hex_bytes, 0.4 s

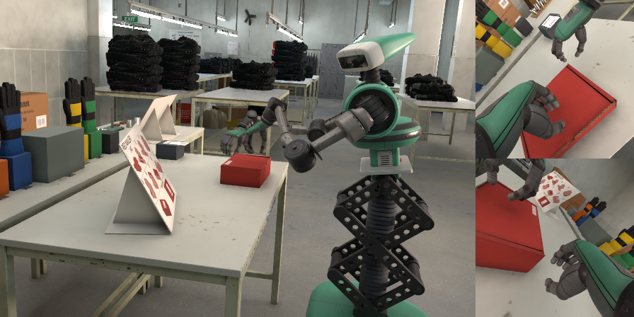R -3 453 2182, -19 95 -25, -57 -31 -76, 33, tips 15 26 123, 21 72 125, 4 76 125, -12 74 122, -27 76 110. L 101 400 2019, 9 100 -3, 91 -9 -41, 26, tips 15 -25 125, 21 -66 125, 4 -67 125, -13 -68 122, -28 -72 110. Base. Camera 1305, 1 21 98, 100 -5 0

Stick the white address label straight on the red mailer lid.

7AB73855E7A56F7AE9B4A7FB7CA81D80181280D80880080A8008008008008008005EF7777C18A9803B4AE0A8127367C38008727EC8008417F180080F8007FF827801800800800
